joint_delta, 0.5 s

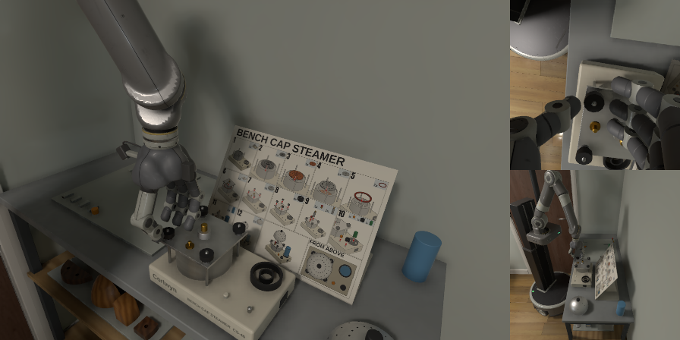R joints -27 23 -30 135 18 31 -63, 431 -5 952, 0 0 -100, 86 50 0, 35, tips 0 -30 176, 30 28 178, 0 29 178, -30 28 178. Torso joints 833. Base. Camera 282 -511 1342, 51 73 -45, 84 -54 7

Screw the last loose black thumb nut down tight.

R646478660501368478002501t500500500i500500500m500500500r500499500 B500500500
